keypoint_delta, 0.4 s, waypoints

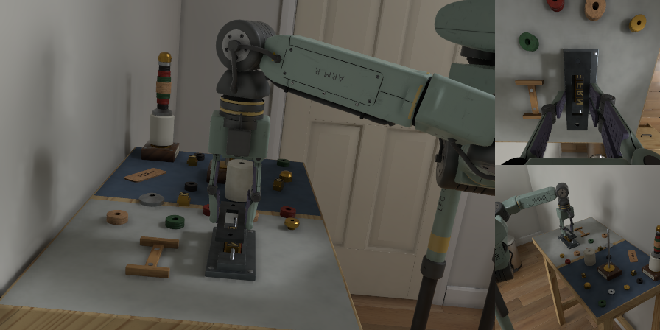R 3 286 710, 0 100 0, 100 0 -1, 39. Base. Camera 1219, 3 28 96, 100 -9 0

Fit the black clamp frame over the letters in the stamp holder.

R506509501509500502493500502 B500500500
